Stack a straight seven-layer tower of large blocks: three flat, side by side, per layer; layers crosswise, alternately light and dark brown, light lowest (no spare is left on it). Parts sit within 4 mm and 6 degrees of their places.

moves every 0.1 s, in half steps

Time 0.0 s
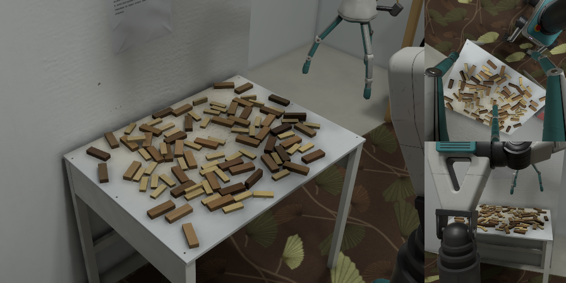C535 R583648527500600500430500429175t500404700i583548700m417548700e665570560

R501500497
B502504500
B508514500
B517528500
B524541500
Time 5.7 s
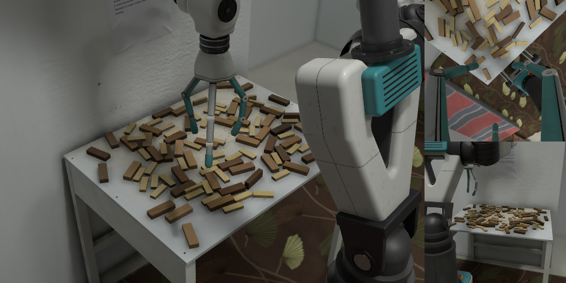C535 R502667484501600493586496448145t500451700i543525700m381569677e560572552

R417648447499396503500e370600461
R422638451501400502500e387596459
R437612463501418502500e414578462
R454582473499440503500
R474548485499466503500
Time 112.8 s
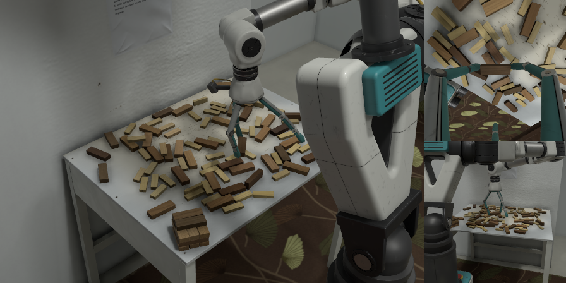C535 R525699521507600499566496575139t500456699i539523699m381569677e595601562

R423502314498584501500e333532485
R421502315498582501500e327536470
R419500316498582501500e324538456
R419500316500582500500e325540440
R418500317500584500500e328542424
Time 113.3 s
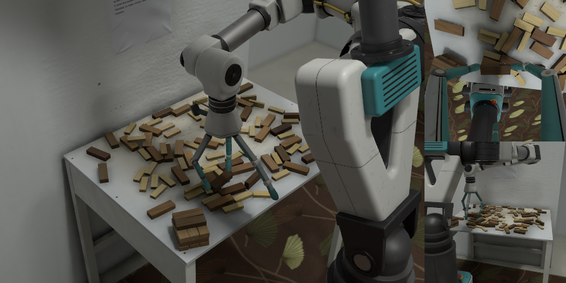C535 R509699485505600496596496529139t500456699i539523699m381569677e559608555

R419500323500582500500e339542412
R422500333498576501500e357540407
R438500363499562503500
R455502399499546503500
R475502441499528503500
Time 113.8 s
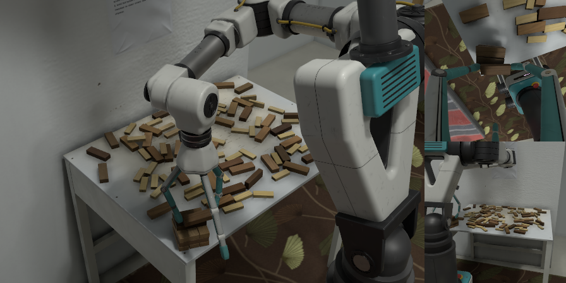C535 R495699454503600494598496482139t500456699i539523699m381569677e531614538

hold
hold
hold
hold
hold
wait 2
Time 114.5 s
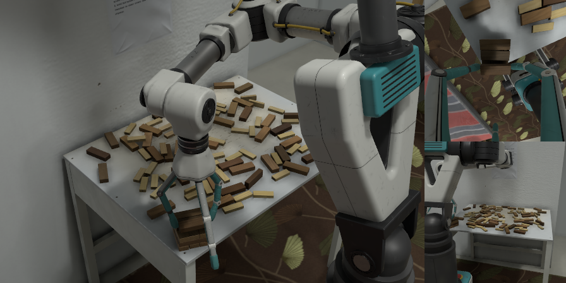C535 R494699451502600493597497476139t500456699i539523699m381569677e529616536

R500502500
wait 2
R500510500
R498518501
R498526501
R498528501
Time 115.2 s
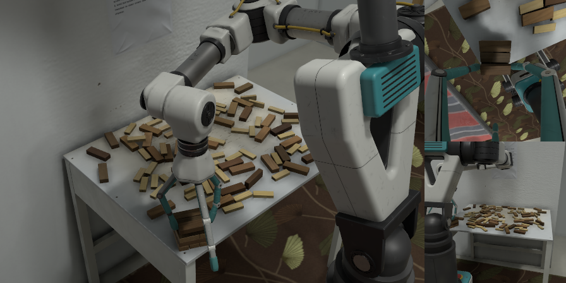C535 R493701451502600493597497476139t500456699i539523699m381569677e529617536

R498524501
R498520501
hold
hold
hold
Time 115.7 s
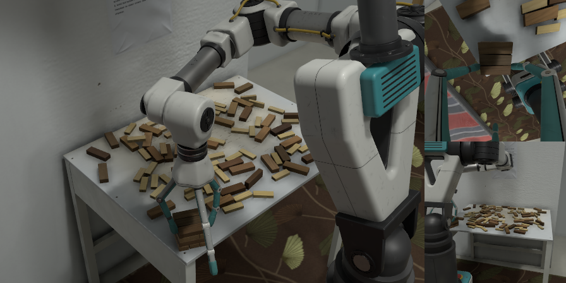C535 R493704452502600493597497476139t500456699i539523699m381569677e530618536

hold
Rt500494500i503502500
Rt500490500i504503500
Rt500488500i506503500
Rt500498500i502501500
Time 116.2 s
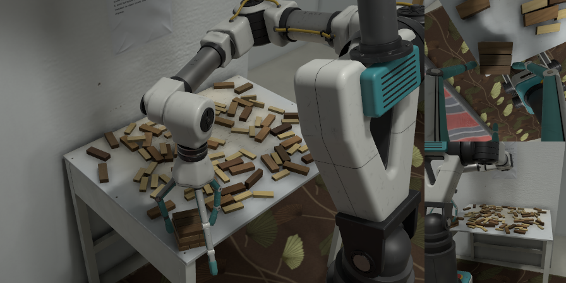C535 R493704452502600493597497476150t500444699i544525699m381569677e530618536

Rt500504500i499499500
Rt500506500
hold
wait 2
R503482501
R506466508502498499500
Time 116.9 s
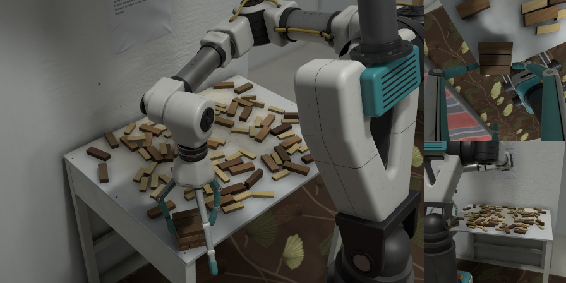C535 R493704452502600493597497476145t500451699i543524699m381569677e530618536

R519460535502494499500
R533470566500486500500
R552484610499480498500
R567494641500472500500e641468594
R578498662500470500500e668464594
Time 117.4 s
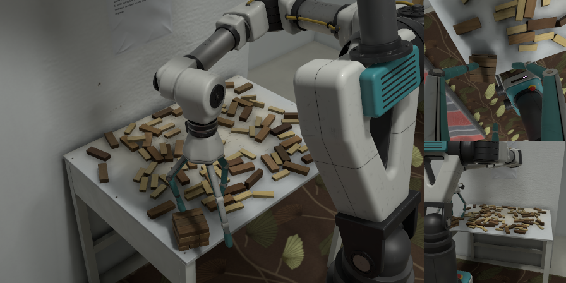C535 R500698467502600493599497485145t500451699i543524699m381569677e543613547

R584500668500468500500e683464583
R585500670502468499500e691466568
R585502670501466497500e690470550
R583500671502466499500e688472533
R583500671502466499500e685476519
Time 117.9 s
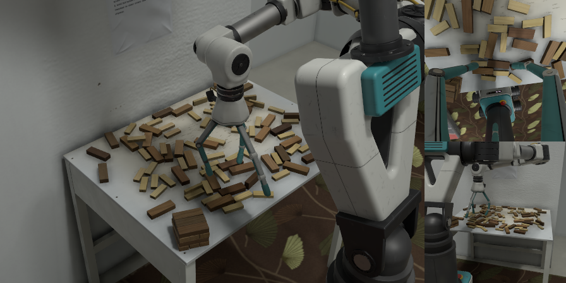C535 R516698501504600494600497507145t500451699i543524699m381569677e580606561

R583502671502466499500e675480504
R582504674502466499500e662482493
R582512674502466499500e645488483
R582518674502466499500e629494478
R582524674502466499500e609498475
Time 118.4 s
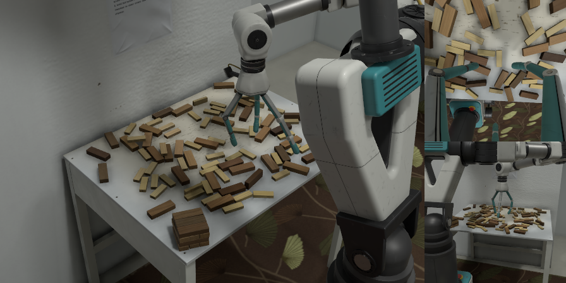C535 R532699535505600495595497530145t500451699i543524699m381569677e611603560

R582526674502466499500e591500476
R580528670502468499500e570502478
R577526661502470499500e556504481
R563522630502474499500e536502487
R547516595503480501500
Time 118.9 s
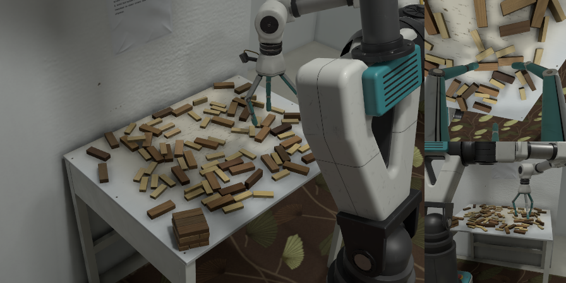C535 R547704568506600496587497549145t500451699i543524699m381569677e626603556

R527510554
R511504526
hold
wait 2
R499500498500500500500
hold
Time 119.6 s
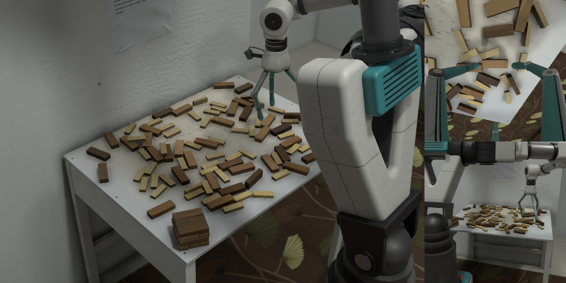C535 R550706576506600497585497553145t500451699i543524699m381569677e628603555

hold
hold
hold
hold
R500498496
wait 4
R501510497
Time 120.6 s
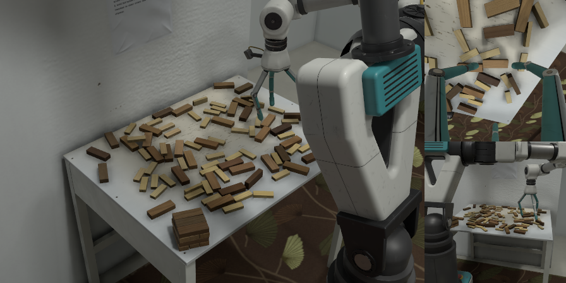C535 R550705575506600497585497553145t500451699i543524699m381569677e628603555

R504522498
R504536498
R502544499
R501540497
R499532498
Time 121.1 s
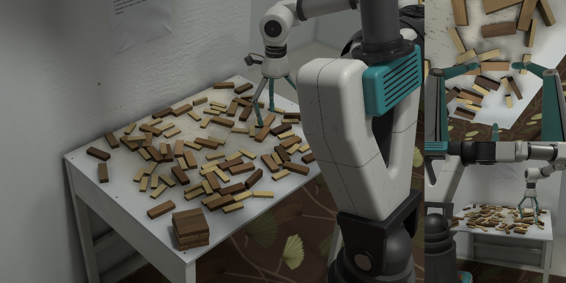C535 R551711576506600497585497553145t500451699i543524699m381569677e626605556

R501520497
hold
hold
hold
hold
Rt500505500i496498500
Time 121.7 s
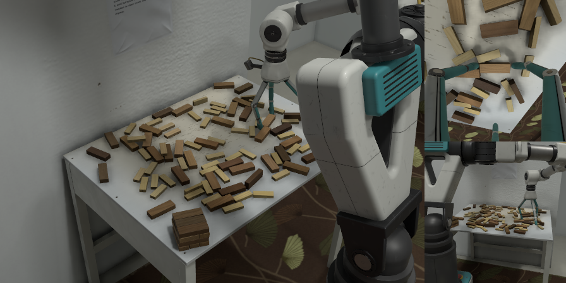C535 R551714576506600497585497553145t500451699i543524699m381569677e626606556

hold
hold
hold
Rt500502501i498498501
Ri497497501
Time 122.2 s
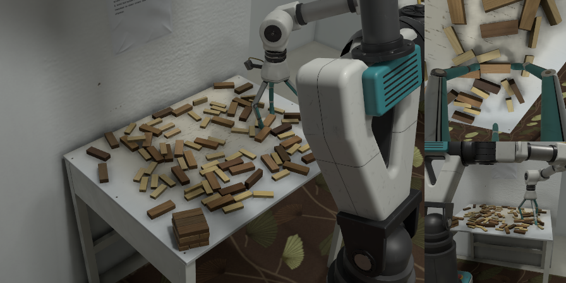C535 R551714576506600497585497553140t500455700i539523699m381569677e626606556

Rt500503500i497496501
Ri496496500
Rt500503498i496495499
Ri496495498
hold
hold
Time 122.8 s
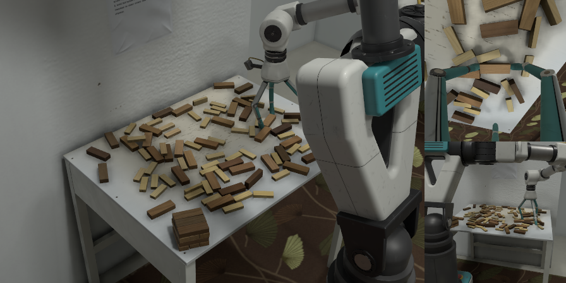C535 R551714576506600497585497553139t500455699i538522699m381569677e626606556

R497462495
R493424488500498500500
R480394463500494500500
R465394430500488500500
R445422393499480498500e472480511
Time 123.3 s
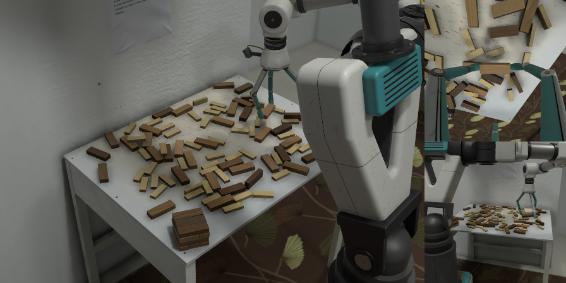C535 R548701571506600497583497555139t500455699i538522699m381569677e628602555

R429456363499474498500e447486519
R419482346499470498500e421492526
R416496336500468500500e403500527
R416498334500468500500e387504527
R415500332500468500500e372506523
